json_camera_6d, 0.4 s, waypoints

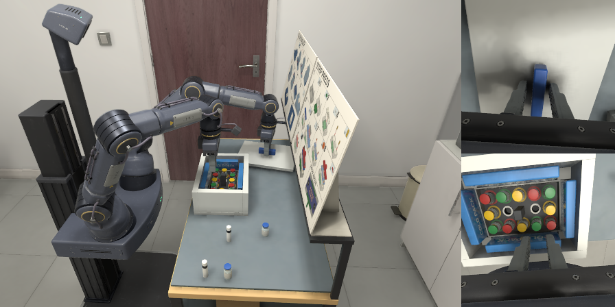R -61 43 1113, 3 85 52, -6 52 -85, 24. L 163 -11 1404, 2 85 52, -27 51 -82, 33. Base. Camera 774, -2 -85 -52
{"right": {"position": [-0.061, 0.043, 1.113], "rotation": [0.998, 0.008, -0.063, -0.058, 0.521, -0.852], "gripper": 0.024}, "left": {"position": [0.163, -0.011, 1.404], "rotation": [0.962, 0.126, -0.242, -0.272, 0.506, -0.818], "gripper": 0.033}, "base": [0.000, 0.000, 0.000]}

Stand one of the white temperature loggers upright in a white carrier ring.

{"right": {"position": [-0.066, 0.134, 0.990], "rotation": [0.998, 0.010, -0.061, -0.058, 0.521, -0.852], "gripper": 0.024}, "left": {"position": [0.163, -0.011, 1.404], "rotation": [0.962, 0.125, -0.242, -0.272, 0.508, -0.818], "gripper": 0.033}, "base": [0.000, 0.000, 0.000]}
